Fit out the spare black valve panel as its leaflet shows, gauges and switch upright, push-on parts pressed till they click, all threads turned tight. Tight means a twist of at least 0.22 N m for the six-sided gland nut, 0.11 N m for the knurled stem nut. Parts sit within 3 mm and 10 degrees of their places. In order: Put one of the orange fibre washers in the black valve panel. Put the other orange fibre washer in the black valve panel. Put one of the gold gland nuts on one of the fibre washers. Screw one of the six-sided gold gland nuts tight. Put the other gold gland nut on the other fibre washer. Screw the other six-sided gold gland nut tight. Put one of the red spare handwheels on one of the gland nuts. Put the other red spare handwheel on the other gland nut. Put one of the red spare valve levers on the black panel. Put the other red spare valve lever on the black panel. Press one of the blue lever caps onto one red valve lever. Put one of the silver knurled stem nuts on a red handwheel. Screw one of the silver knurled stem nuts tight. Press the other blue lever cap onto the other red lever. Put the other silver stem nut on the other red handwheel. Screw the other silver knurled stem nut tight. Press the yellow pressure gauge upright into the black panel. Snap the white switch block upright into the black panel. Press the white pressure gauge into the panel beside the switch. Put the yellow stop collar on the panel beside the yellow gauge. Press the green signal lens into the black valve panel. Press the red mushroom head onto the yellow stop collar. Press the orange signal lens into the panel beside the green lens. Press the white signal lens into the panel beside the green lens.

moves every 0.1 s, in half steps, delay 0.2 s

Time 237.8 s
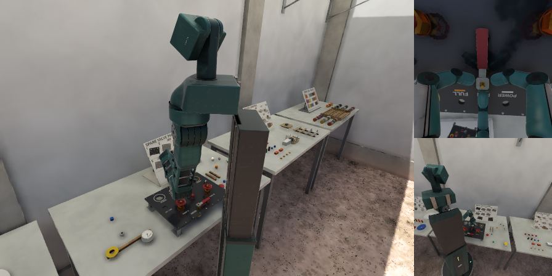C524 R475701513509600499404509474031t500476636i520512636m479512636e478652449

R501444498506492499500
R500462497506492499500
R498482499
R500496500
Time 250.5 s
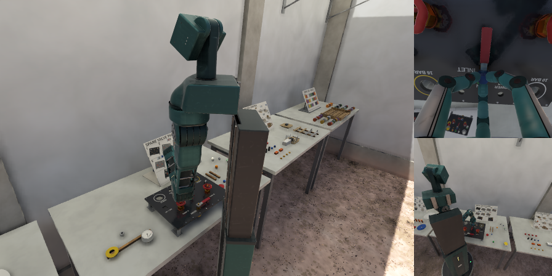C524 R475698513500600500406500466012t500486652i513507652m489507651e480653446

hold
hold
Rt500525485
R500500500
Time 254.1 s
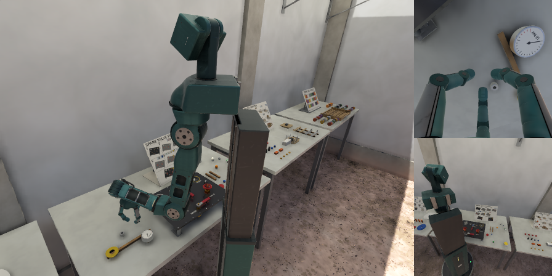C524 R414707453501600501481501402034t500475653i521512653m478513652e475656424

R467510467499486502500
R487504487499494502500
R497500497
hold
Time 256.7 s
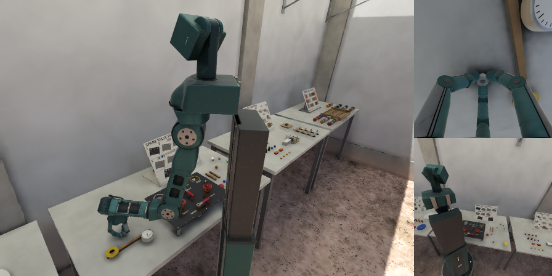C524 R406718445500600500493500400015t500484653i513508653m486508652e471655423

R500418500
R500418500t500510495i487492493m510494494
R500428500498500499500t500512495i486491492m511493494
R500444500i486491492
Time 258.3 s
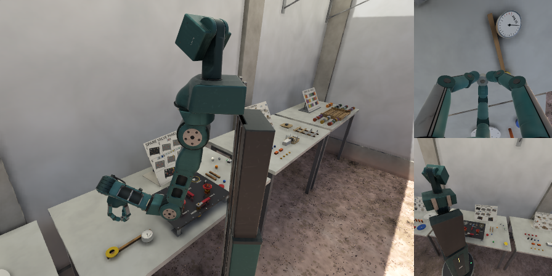C524 R414692443501600500496500400015t500484653i513508653m486508652e479654422

Ri490492494m508495496 B440499527
Ri490492494m508495496 B436498530
Ri490492494m508495496 B433498532
Ri490492494m508495496 B430498531
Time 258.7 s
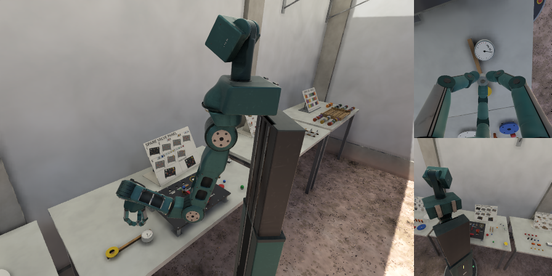C524 R434692437500600500502500400015t500484653i513508653m486508652e497654421

Ri490492495m508495496 B429498531
Ri490492495m508495496 B431498531
R500500500i490492495m507494496 B434498530
Ri490492494m507494496 B438498528
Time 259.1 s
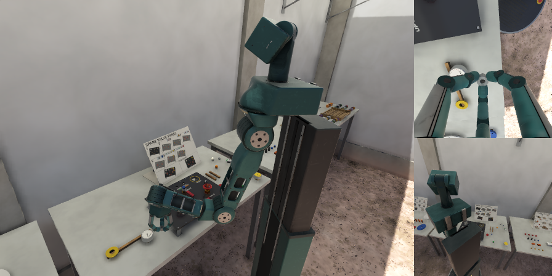C524 R466692430500600500513500401015t500484653i513508653m486508652e534654421

Ri490492494m507494496 B443498526
Ri490492494m507494496 B449499523
Ri491492494m507494496 B457499519
Ri491492494m507494496 B465499515
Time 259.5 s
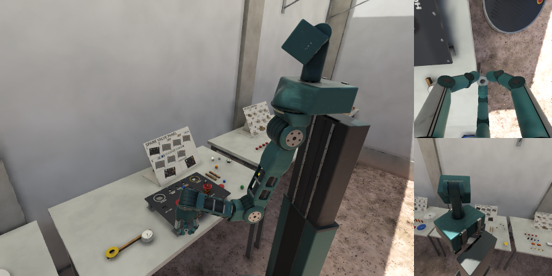C524 R491692427500600500521500402015t500484653i513508653m486508652e559654424

Ri491492494m507494496 B474499511
Ri491492494m507494496 B484500506
Ri491492495m507494496 B494500501
Ri491492495m507494496 B500500495
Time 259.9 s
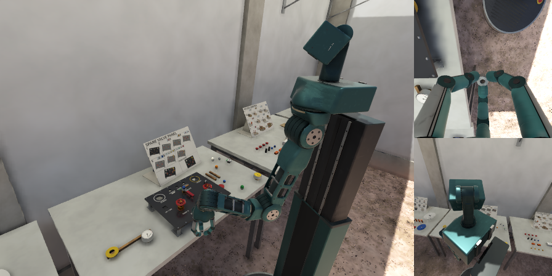C524 R505692427500600500525500403015t500484653i513508653m486508652e570654426

Ri491492495m507494496 B501500487
Ri491492494m507494496 B501500478
R502498504i491491494m507494496 B500500469
Ri491491494m507494496 B500500460
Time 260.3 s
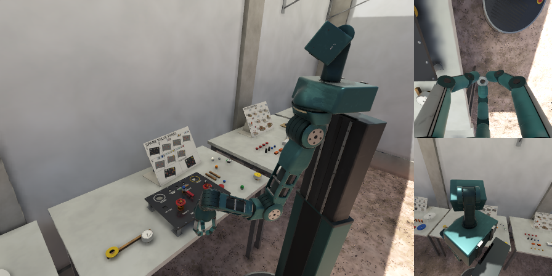C524 R505692429500600500523500403015t500484653i513508653m486508652e570654427

Ri491492495m507494496 B500500452
Ri491492495m507494496 B500500444
Ri491492495m507494496 B500500438
Ri491491495m507494496 B500500432
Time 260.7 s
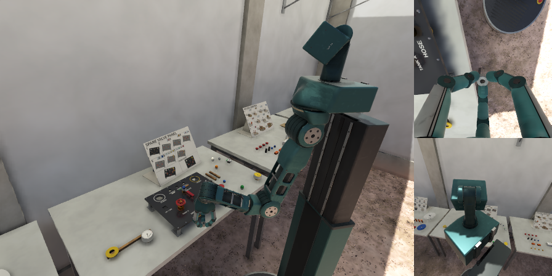C524 R505692443500600500511500401015t500484653i513508653m486508652e569654433

R502500501i491491494m507494496 B500500428
Ri491491494m507494496 B500500423
Ri491491494m507494496 B500500420
Ri491491494m507494496 B500500418
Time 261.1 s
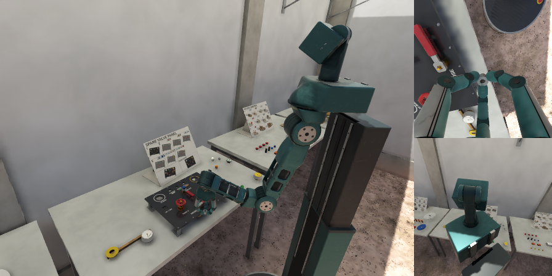C524 R508692464500600500490500400015t500484653i513508653m486508652e569654442

Ri491491494m507494496 B500500416
R500500500i491491494m507494496 B500500416
Ri491491495m507494496 B500500416
Ri491491495m507494496 B500500419
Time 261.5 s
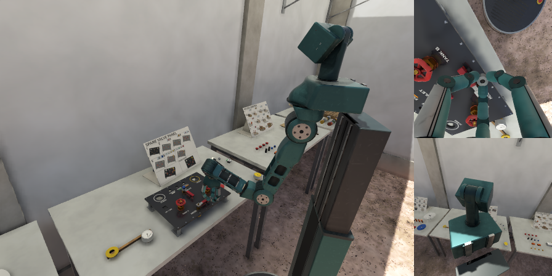C524 R516692485500600500469500405015t500484653i513508653m486508652e570654449

Rt500510495i491491495m507494496 B500499422
Ri491491494m506494496 B500499426
Ri491491494m506494496 B500499430
Ri491491494m507494496 B500499436
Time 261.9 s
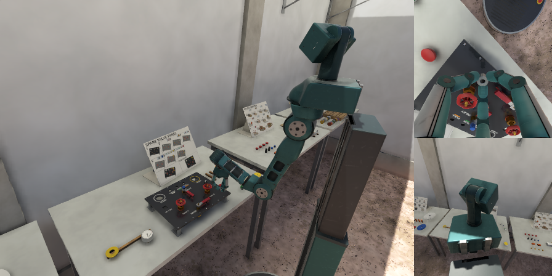C524 R532692509500600500445500416015t500484653i513508653m486508652e575654460

Ri491491495m507494497 B500499442
Ri491491495m507494497 B500499449
Ri491491495m507494496 B499499457
R498500499i491491494m507494496 B499499466
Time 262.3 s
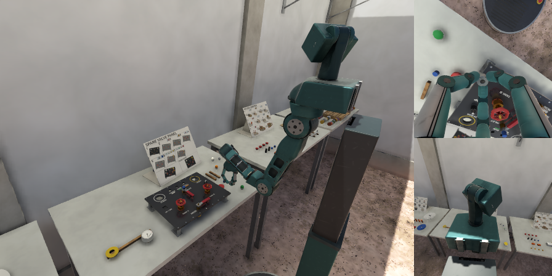C524 R547692522500600500431500428015t500484652i513508653m486508652e580654466

Ri491491494m507494496 B500499474
Ri491491494m507494496 B500499483
R497500500i491491494m507494496 B500499492
Ri491491495m507494496
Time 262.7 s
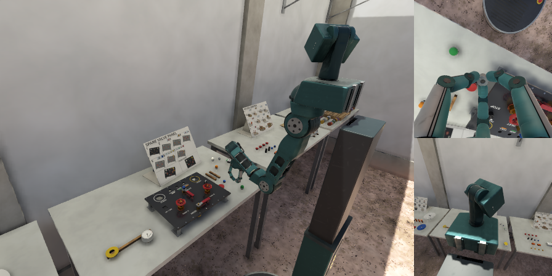C524 R555692527500600500424500435015t500484652i513508653m486508652e582654468

Ri491491495m507494496
Ri491491495m507494496
Ri491491494m507494496
Ri491491494m507494496
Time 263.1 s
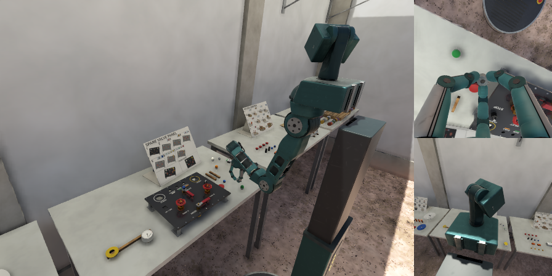C524 R555692528500600500423500436015t500484652i513508653m486508652e582654469

Ri491491494m507494496
Ri491491494m507494496
Ri491491494m507494496
Ri491491495m507494496
Ri491491495m507494496
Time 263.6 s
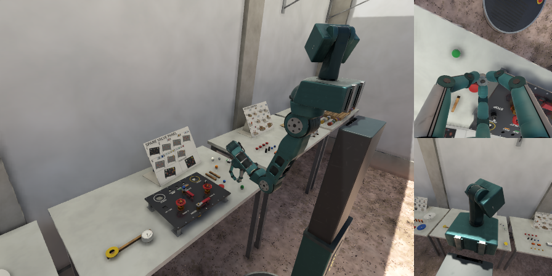C524 R555692528500600500424500436015t500484652i513508653m486508652e582654469

R488498493500496500500i491491495m507494496 B500500500
R458496475500486500500i491491494m507494496
R431492458500474500500i491491494m507494496
R415490449500468500500t500509496i491491494m507494496
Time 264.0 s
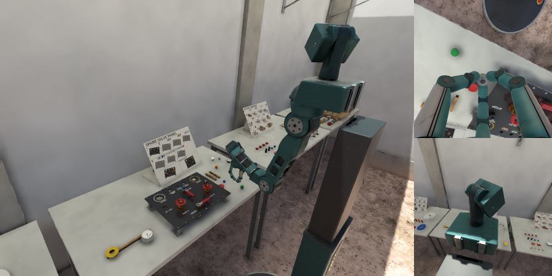C524 R552692526500600500426500432015t500484652i513508653m486508652e581654468

R410488446500468500500t500510496i491490494m507493496
R408490444499468502500i491490494m507493496
R407490446499468502500t500511495i489490493m509493495
R408490444499470502500t500512494i488489492m510492493
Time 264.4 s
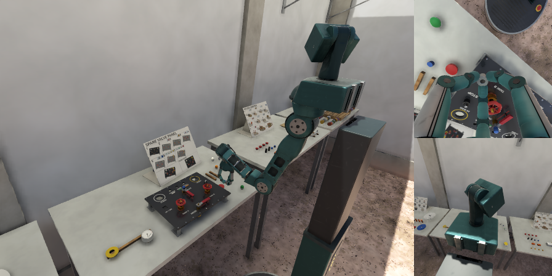C524 R533689514500600500444500417015t500484653i513508653m486508652e575653466

R407488446499472502500i488488492m511491493
R408488444499472502500i488488491m511491493
R407488443499474502500t500511495i489489493m508493495
R408490444500476500500t500509495i491490494m506494496
